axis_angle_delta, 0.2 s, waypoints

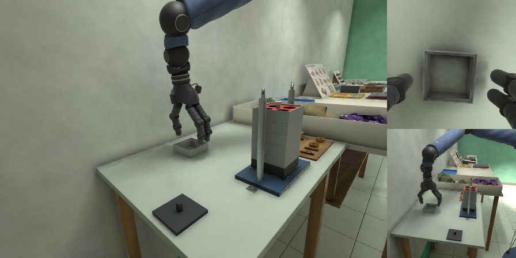R 901 -304 71, -6 -9 -99, -89 46 1, 109, tips 0 -67 177, 15 65 178, -15 65 178. Camera 657 305 286, 34 -90 -29, -94 -33 -6

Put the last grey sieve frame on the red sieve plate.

position: 0.0 0.0 0.0; rotation: -0.19 -0.98 0.07 0.5; gripper: 10.9; thumb: 0.0 0.0 0.0; index: 0.0 0.0 0.0; middle: 0.0 0.0 0.0
